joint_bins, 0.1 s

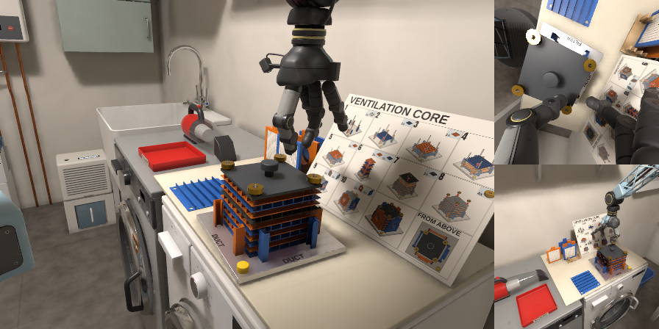R joints 17 22 -2 109 1 49 -19, 633 -197 221, 0 0 -100, 100 -2 0, 34, tips 0 -29 176, 30 120 161, 0 27 178, -30 124 157. Torso joints 530. Base. Camera 92 -519 402, 71 60 -36, 65 -76 3

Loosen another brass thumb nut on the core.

123 128 126 128 129 128 145 57 128 128 128 128 128 128 128 128 128 128 128 128 128 128 128 128
